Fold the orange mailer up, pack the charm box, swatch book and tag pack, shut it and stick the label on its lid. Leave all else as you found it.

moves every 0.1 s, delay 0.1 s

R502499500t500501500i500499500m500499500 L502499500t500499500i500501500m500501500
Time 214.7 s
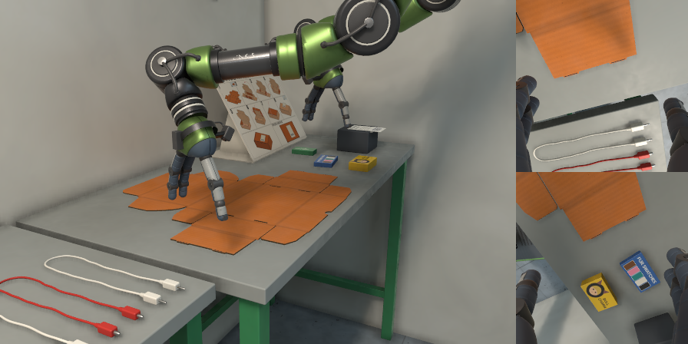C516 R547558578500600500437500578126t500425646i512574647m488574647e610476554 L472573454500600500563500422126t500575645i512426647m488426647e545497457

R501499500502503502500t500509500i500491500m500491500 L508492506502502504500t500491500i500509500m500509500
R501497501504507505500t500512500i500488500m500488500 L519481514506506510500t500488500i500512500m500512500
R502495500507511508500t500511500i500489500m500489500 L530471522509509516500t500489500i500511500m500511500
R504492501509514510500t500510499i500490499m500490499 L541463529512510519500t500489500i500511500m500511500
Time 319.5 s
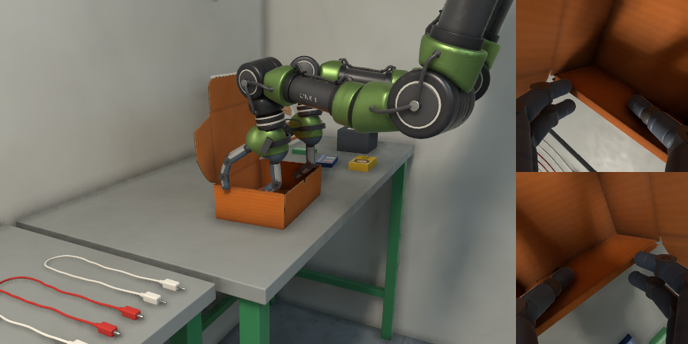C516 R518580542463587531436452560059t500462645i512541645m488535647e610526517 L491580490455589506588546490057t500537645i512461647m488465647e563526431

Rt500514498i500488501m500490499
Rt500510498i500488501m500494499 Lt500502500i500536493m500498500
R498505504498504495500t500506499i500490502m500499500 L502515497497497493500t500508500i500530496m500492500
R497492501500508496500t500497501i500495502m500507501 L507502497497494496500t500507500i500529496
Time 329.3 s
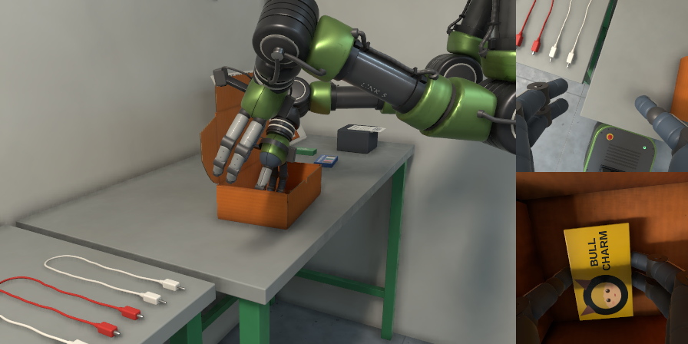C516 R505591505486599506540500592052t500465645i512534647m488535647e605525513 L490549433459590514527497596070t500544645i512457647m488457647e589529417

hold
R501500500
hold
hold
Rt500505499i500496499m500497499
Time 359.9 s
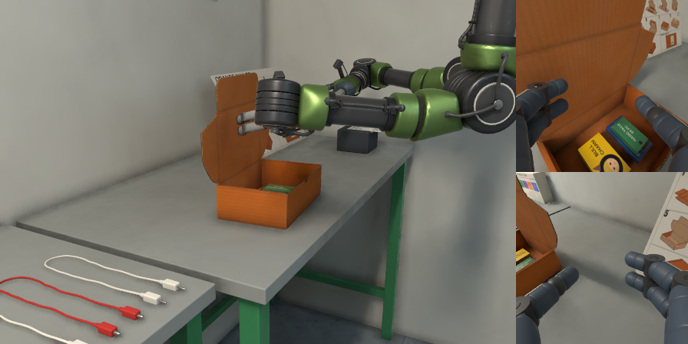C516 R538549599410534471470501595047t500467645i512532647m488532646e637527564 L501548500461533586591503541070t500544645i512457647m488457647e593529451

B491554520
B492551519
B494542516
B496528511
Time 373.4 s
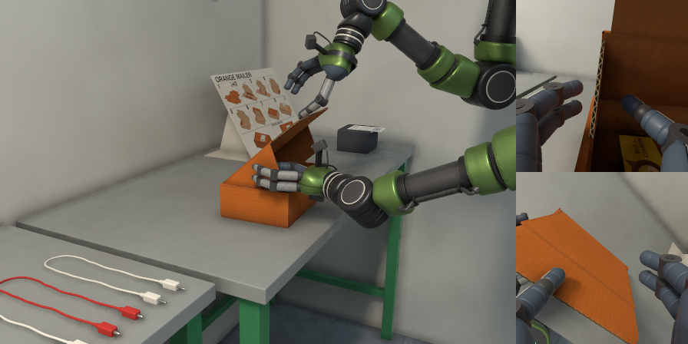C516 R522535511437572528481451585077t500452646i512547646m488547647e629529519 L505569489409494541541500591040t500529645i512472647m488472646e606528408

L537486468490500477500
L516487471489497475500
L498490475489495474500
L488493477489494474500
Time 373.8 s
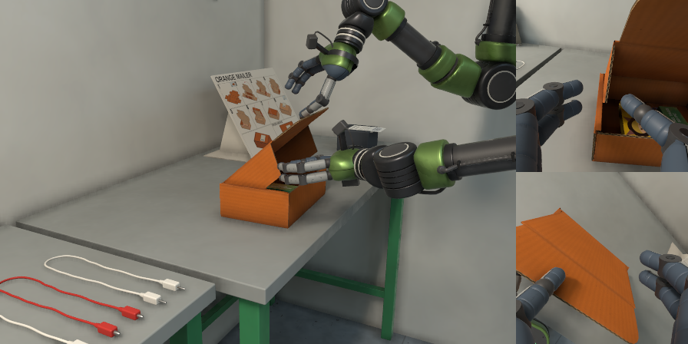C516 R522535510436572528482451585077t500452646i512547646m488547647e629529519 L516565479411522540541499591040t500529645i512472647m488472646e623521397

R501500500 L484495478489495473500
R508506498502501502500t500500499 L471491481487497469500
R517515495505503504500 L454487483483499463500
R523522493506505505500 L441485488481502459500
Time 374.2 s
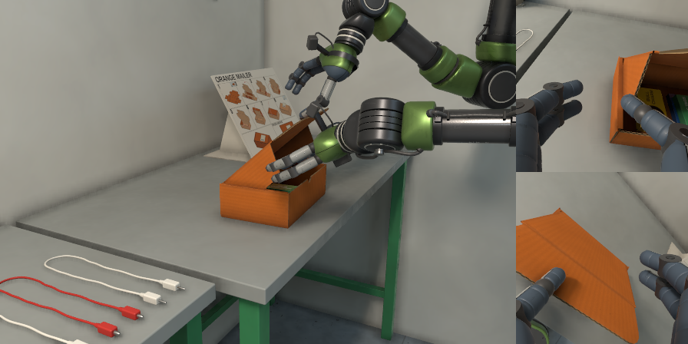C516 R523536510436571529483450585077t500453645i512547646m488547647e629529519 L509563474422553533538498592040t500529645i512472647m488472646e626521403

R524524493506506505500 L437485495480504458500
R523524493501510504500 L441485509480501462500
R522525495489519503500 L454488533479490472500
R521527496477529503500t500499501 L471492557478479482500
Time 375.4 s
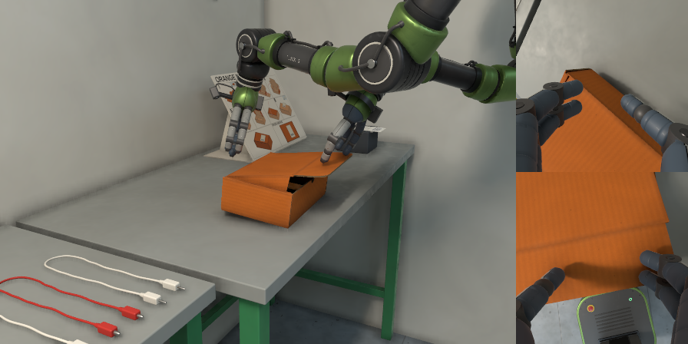C516 R542565507466591523554499584078t500452646i512547646m488547647e656527524 L486565519478588458490541591040t500529645i512472647m488472646e557513458

R502522498491500487500 L512539498
L508532495
Rm500499499 L504520497
hold
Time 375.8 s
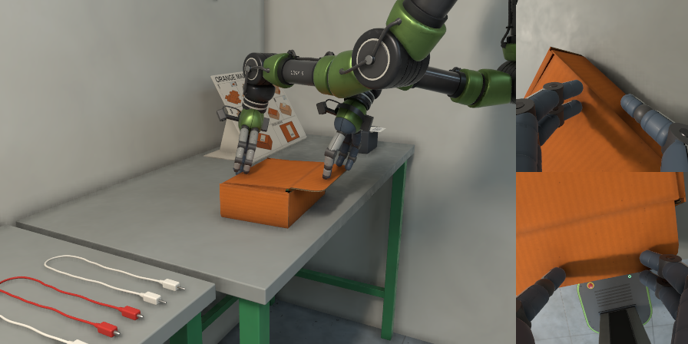C516 R543572506480597513554500584077t500453646i512547646m488547647e650528521 L489577519479587455487543589040t500529645i512472647m488471646e557511462

L502506498m500502501
hold
Rm500501501 Lm500504501
Lm500505501
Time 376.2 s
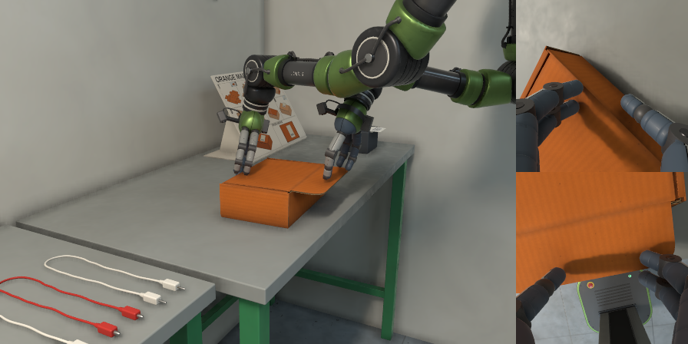C516 R543572506480597513554500584076t500453646i512547646m488546646e650528521 L489577520479587455487543589041t500529645i512472647m488469646e557511462

Lm500506501
R500500499
R499500498 Lm500506501
Lm500507501
hold
Lm500508500
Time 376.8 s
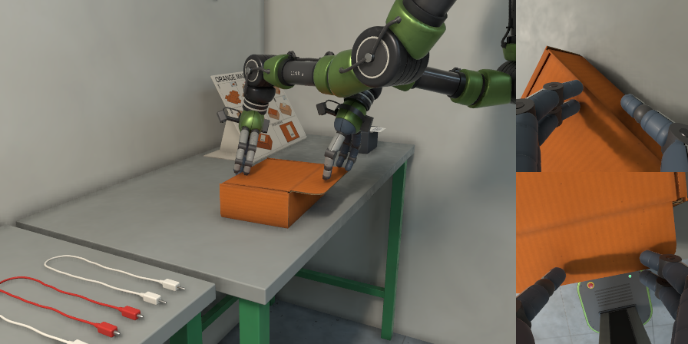C516 R543573506479597513554500584077t500453646i512547646m488547647e649528521 L489577520479587455487544589041t500529645i512472647m488470647e557511462

Lm500508500
hold
Lm500509500
R501506500499500499500
R502516501499500497500
R502523501498500496500 Lm500510499
R503527500497500495500
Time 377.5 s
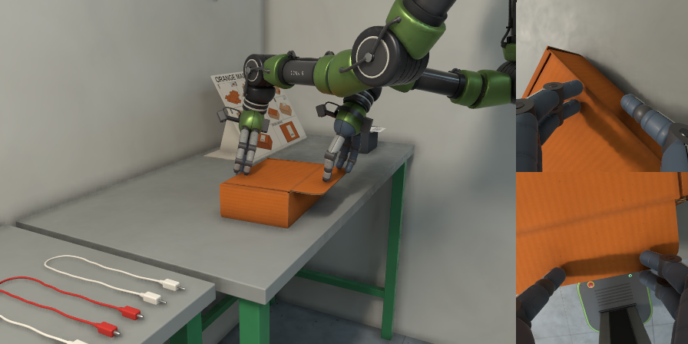C516 R543574506480597512554500584077t500453646i512547646m488547647e649528521 L490577520479587454487544589040t500529645i512472647m488470647e557511463

R505528499498500495500
R506529498499500496500
R505528499 Lm500510498
R502527499 Lm500511498
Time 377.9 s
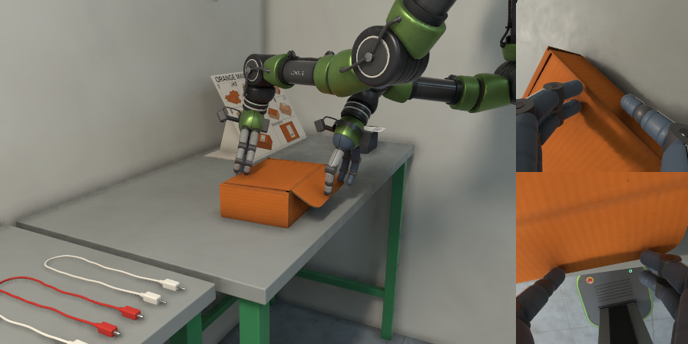C516 R544582506485598509554501584077t500452645i512547646m488547647e648528520 L490577520479586454487544589040t500529645i512472647m488471647e557511463

R497520502 L499505497501511496500
R491511504 L495502498501527491500
R486500507 L490499498501541487500
R484492507 L487497499501547485500
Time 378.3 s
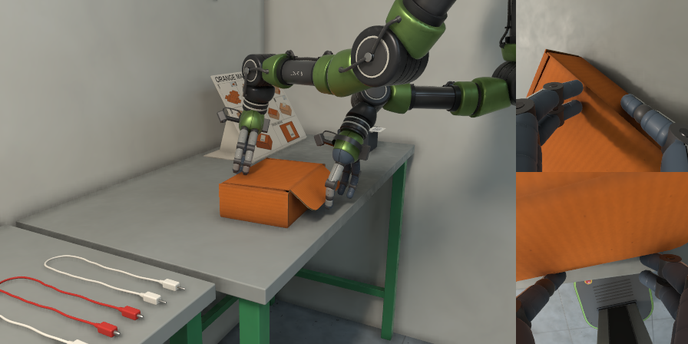C516 R544590506486599509554500584076t500453646i512547646m488547647e647529520 L489577520478587456499545589039t500529645i512472647m488473646e556511462

R485483507501501501500 L489500499507541487500
R487475505502501503500 L494505497515529489500m500502500
R492470504503501504500 L498510495522519490500t500497500m500499501
R495467502504501505500 L499516493525513490500m500497502
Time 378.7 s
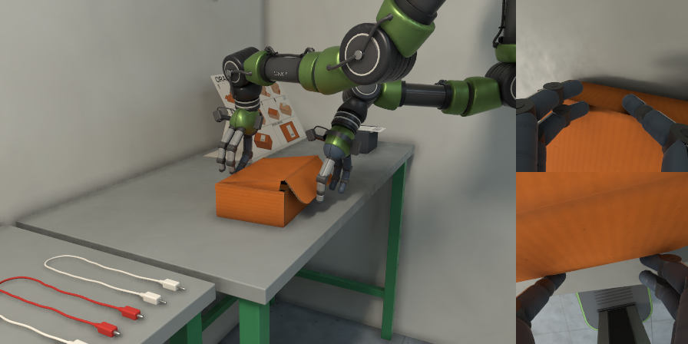C516 R539586508485598510553500585076t500453646i512547646m488547647e644529520 L484576521474593473544536582037t500529645i512472647m488480645e552510460

R494465503504501507500 L498520493526511490500m500497502
R492466503505501508500 L498525493526511490500m500496504
R487472506506501509500 L499527494521509492500m500494506
R480481510507501511500 L503527495514506494500m500492509
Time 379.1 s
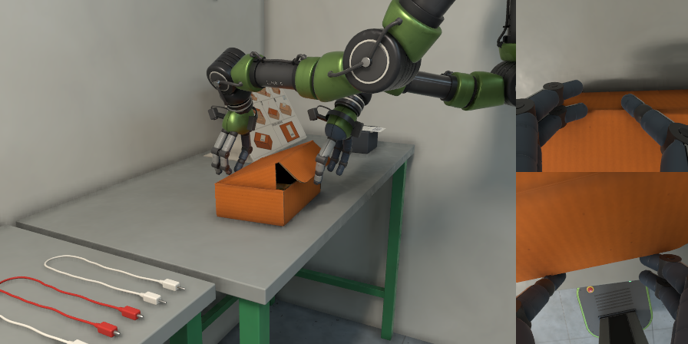C516 R538575509478597514553500585076t500453646i512547646m488547647e645529520 L483576520481598502557509582037t500529646i512472647m488479640e550512452

R473491513508501512500t500499500 L506526496m500489511
R470500515508501512500 Lt500497499m500487513
R468505516508501512500 Lm500485514
R468508516508501512500 Lt500497499m500482514
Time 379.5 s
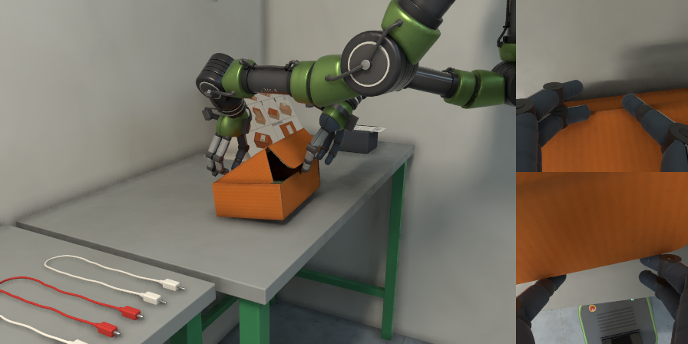C516 R531570512466591522554500584076t500453646i512547646m488547647e644529520 L481577520484598513560499580036t500530646i512472647m488482638e549513449

R483506509506501509500
R505501498
R523495490501500502500m500499500
R534492485 Lt500501500
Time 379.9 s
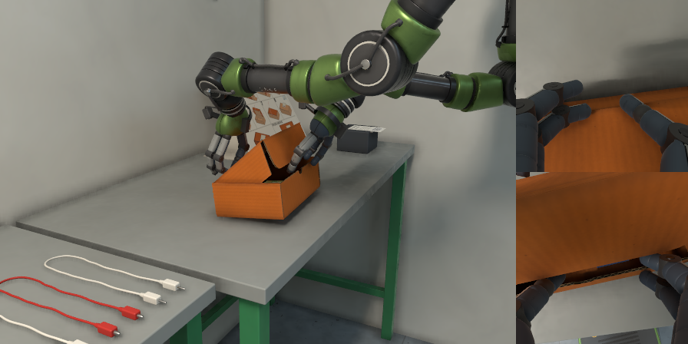C516 R525571515457585529554499584077t500453646i512547646m488547647e644529520 L481576520484598513561499579033t500527645i512472647m488482640e548513450

R538487482500500500500 Lm500480512
R539482481501500501500
R530473485503500504500 Lt500501500m500479511
R518464491506499508500 Lm500478511
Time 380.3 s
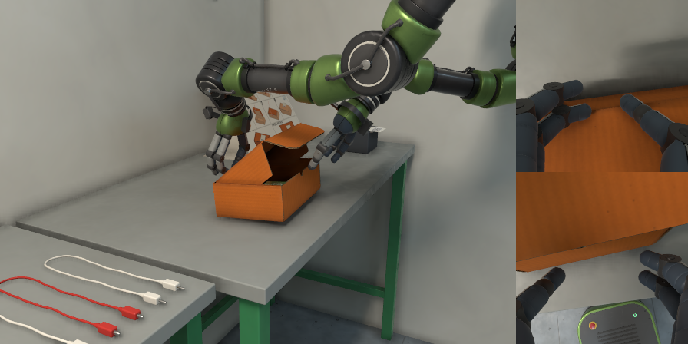C516 R538567509456585529554500584077t500452646i512547646m488546647e656527523 L482576520484598513561499579033t500528645i512472647m488482640e549513449

R502462497513490506500 Lt500501500m500477511
R489466502522479501500 Lt500502500m500477511
R479471504529470495500 Lt500502501m500476511
R474475505533465493500 Lt500503501m500476511
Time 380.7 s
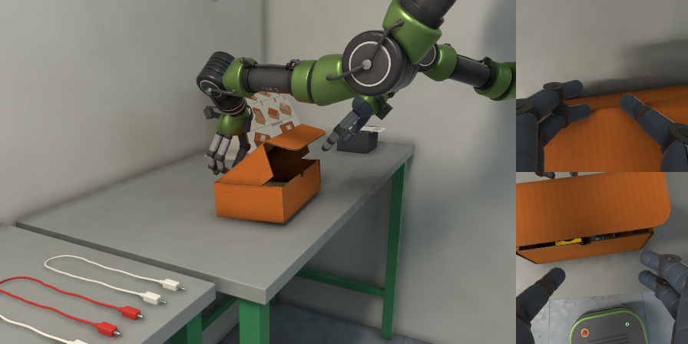C516 R542555507447577535546491588077t500452646i512547646m488546647e660526527 L482576520484598513561499579033t500527645i512472647m488482640e549513449

R472475505534463492500 Lm500475511
R473476505534463491500
R478482504526472493500 Lt500503501m500474511
R486490503515483495500
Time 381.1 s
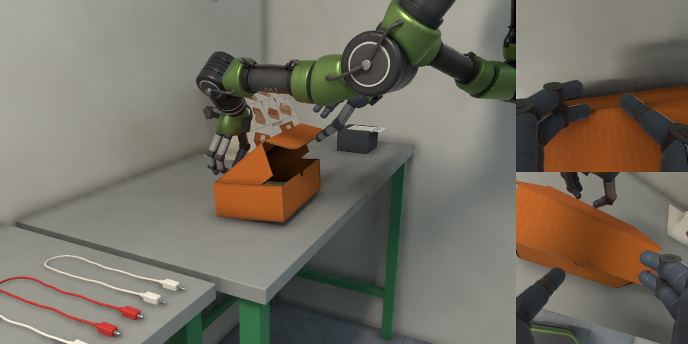C516 R534546508437567540506453588077t500452646i512547646m488546647e648528523 L482576520484598513561499579034t500528645i512472647m488482640e549513449

Lt500504501m500473511
R497500502502498499500
Lm500472510
hold
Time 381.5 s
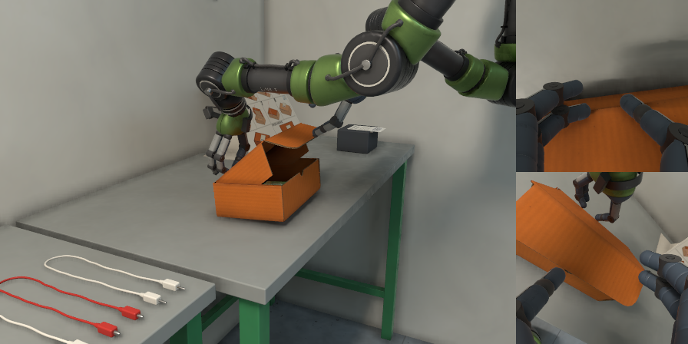C516 R531543508434564539492442581077t500452646i512547646m488546647e643529522 L482576520484598513561499579034t500528645i512472647m488482640e549513449

L507527497m500471510
L507519497t500505501
L506511497m500471510
L505503498m500470510
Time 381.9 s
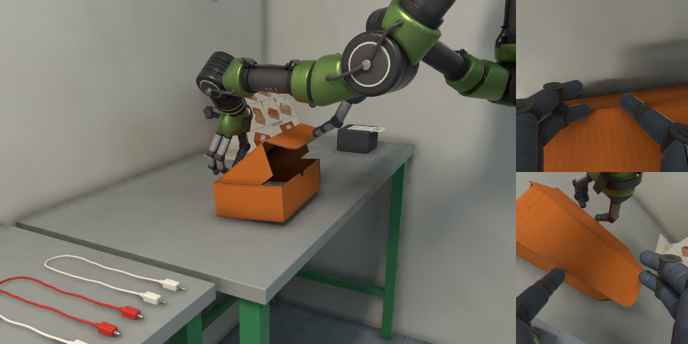C516 R531543509434564539492442581077t500452646i512547646m488546647e643529522 L482576520485598513561499579034t500528646i512472647m488481641e549513449

L502496499t500505500m500469509
L497492500
R500499499 L492485503t500501500m500500499
L494487502501501500500t500498500m500516497
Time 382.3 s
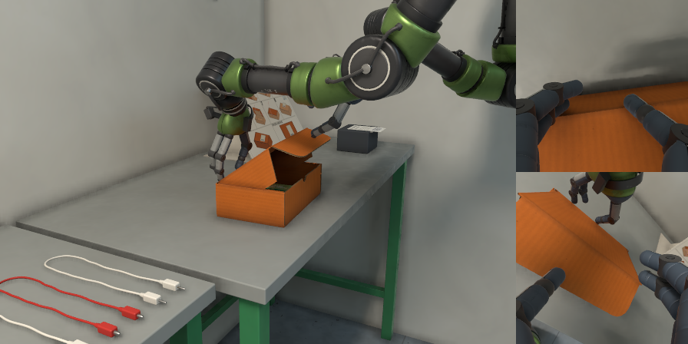C516 R530544509434564539492442581077t500452646i512547646m488546647e643529522 L483575520487598513561497579053t500532646i512472647m488454651e549514449

Lt500496500m500518497
hold
hold
Lm500502499
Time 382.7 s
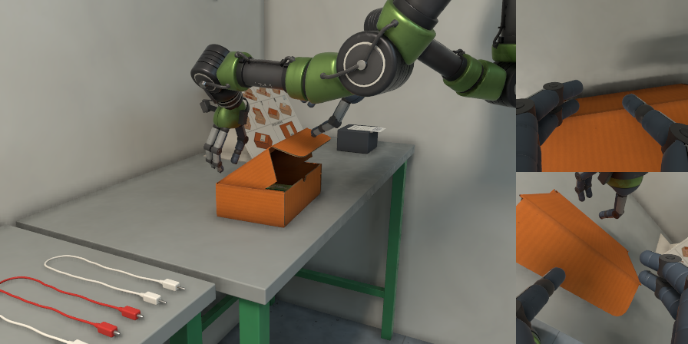C516 R530543509434564539492442581077t500452646i512547646m488546647e643529522 L481572521487598514562497579042t500530646i512472647m488470648e548513449

hold
hold
R498506501 L502512498
R494513503 L502525498500499500500
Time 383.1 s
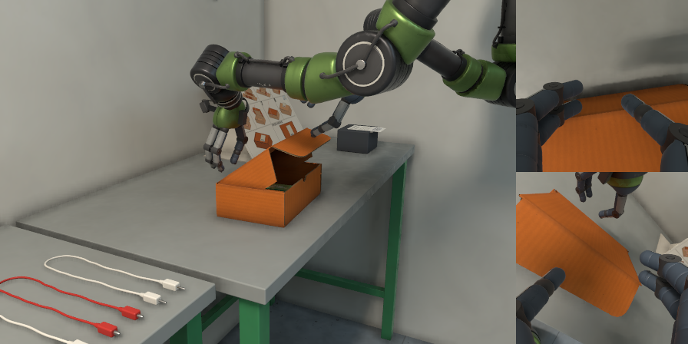C516 R530543509434564539492442581077t500452646i512547646m488546647e643529522 L481572521487598514562497578040t500529646i512472647m488472647e548512449

R491518505 L502532497
R490519505500499500500 L502529498
R490519505 L502519498
R490519505
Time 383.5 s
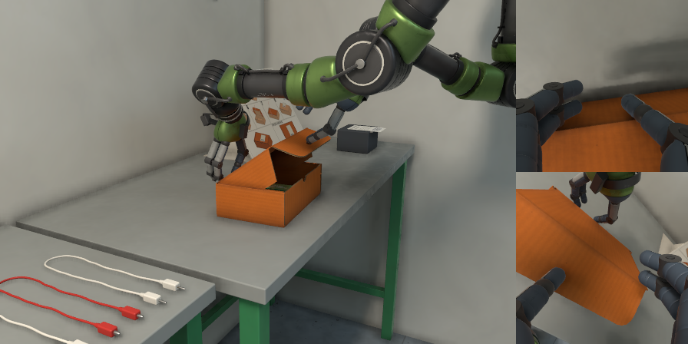C516 R527548510434564539492442581077t500452646i512547646m488546647e642529521 L481581520487598514561497579040t500529646i512472647m488472647e547512450

R490520505
R490520505t500501500
R490520505499501501500 Lt500500499
R490521506497502502500
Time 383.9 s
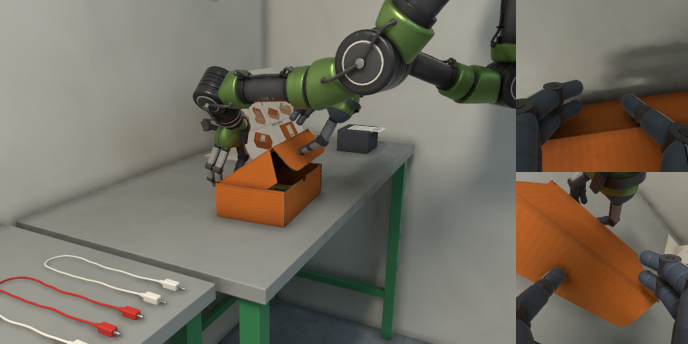C516 R524555512434565538491442581077t500452645i512547646m488546647e641529521 L481583520487598514561496579040t500529646i512472647m488472647e547512450

R491520507495503502500
R492520507495504502500
R495518505496503501500
R499517502497502501500
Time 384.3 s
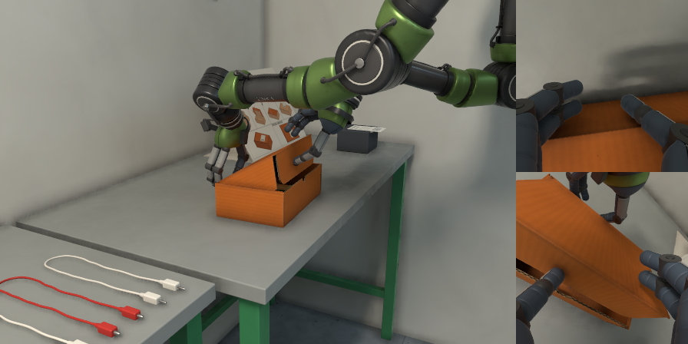C516 R521561514434566537494446584078t500451645i512547646m488546647e641529520 L481583520487598514561496579040t500529645i512472647m488472647e547512450

R503515500496502501500t500502500 Lt500501501
R506514500495503502500
R505509500t500503500
R503505500497502501500
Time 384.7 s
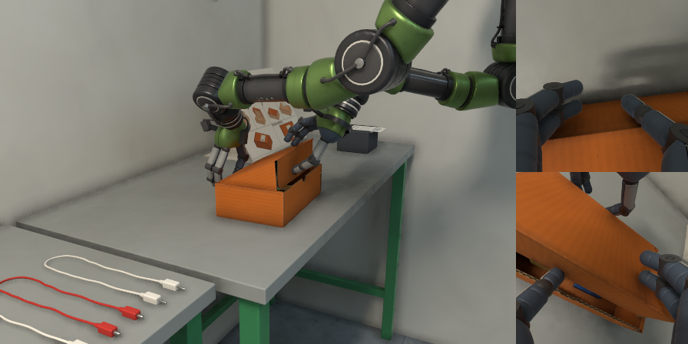C516 R521567514434567535496451587078t500452645i512547646m488547647e642529521 L481583520487598514561496579040t500529645i512472647m488472647e547512450

hold
L501501500
Rt500504501
Rm500499500
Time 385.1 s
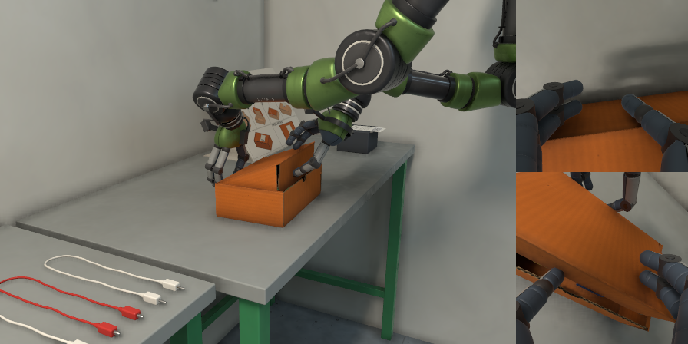C516 R521568514434567534497452588078t500451645i512547646m488547646e643529521 L481583520487598514561496579041t500529646i512472647m488472647e547512450

Lt500499500
R504503499496496499500
R510507497490489496500m500498500
R513513494491486494500t500504500
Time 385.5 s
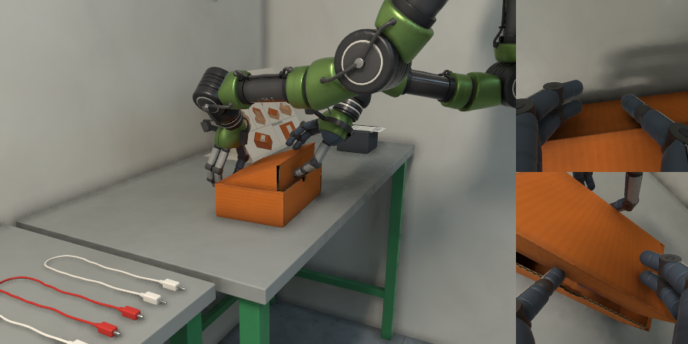C516 R522569514434569531494454589078t500452646i512547646m488548646e643529521 L481583520487598514561496579040t500529646i512472647m488472647e547512450

R511519493498488495500t500504500
R509525492505493497500t500501499
R506529494t500498499
R504525496t500497500m500496501
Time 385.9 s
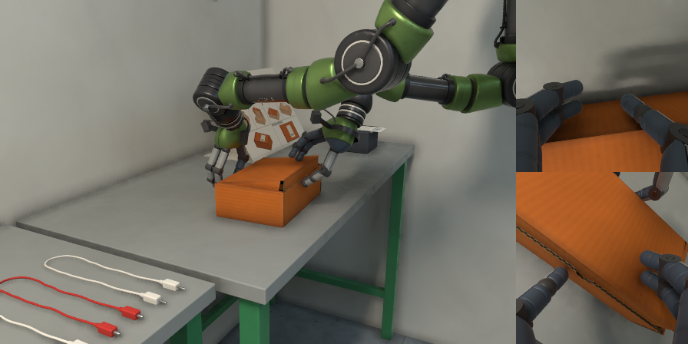C516 R525575512435572522481456588075t500455646i512547646m488548646e645529520 L481583520487598514561497579040t500529646i512472647m488472647e547512450

Rm500495501
R502507499
Rm500494500
hold
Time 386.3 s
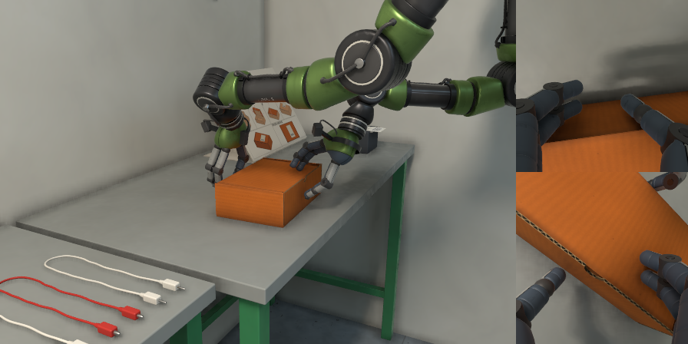C516 R526580511434572523481455587078t500453646i512547646m488549647e645529521 L481583520487598514561497579040t500529646i512472647m488472647e547512450

R502501500499500499500m500493500 Lt500501500
hold
Rm500492500
R502497499t500504500i500495500m500493500 L500496500t500499500
R504477498t500511500i500488500m500487500 L496481502t500495499i500503500m500503500
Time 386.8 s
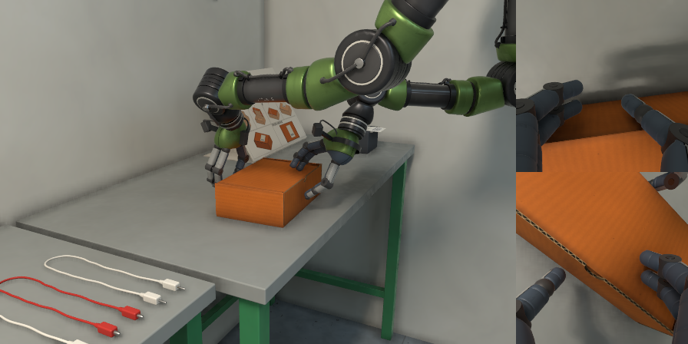C516 R526580511435572523480455587078t500453646i512546646m488549647e645529520 L481583520487598514561497579040t500529646i512472647m488472647e547512450

R508455498t500511500i500488500m500488500 L491463505t500492498i500506499m500506499
R515441505501499500500t500512500i500488500m500488500 L492444504t500490497i500507498m500508498
R523444517503498500500t500512500i500488500m500488500 L497436497499499500500t500502500i500499500m500499500
R533461534506497500500t500512500i500488500m500488500 L507441479496495497500m500497501
